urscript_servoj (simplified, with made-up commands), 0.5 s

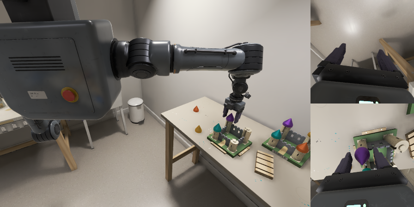R joints 43 89 -69 71 -64 8 -51, 300 -714 979, 0 0 -100, -82 -57 0, 64. L joints 0 -1 17 99 -5 -99 -12, 419 348 876, 0 0 -100, 0 100 0, 94. Torso joints 557. Base. Camera -437 -318 1515, 86 6 -51, 5 -100 -3
right: servoj([0.7474, 1.5573, -1.2124, 1.2375, -1.1236, 0.1392, -0.8953])
right: rq_move(82)
left: servoj([0.0038, -0.0130, 0.2919, 1.7221, -0.0894, -1.7225, -0.2034])
left: rq_move(0)
set_torso([0.557])
set_base([0.000, 0.000, 0.0000])

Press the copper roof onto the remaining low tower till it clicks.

right: servoj([0.7734, 1.5793, -1.1800, 1.2515, -1.1908, 0.1361, -0.9065])
set_base([0.000, 0.000, -0.0002])
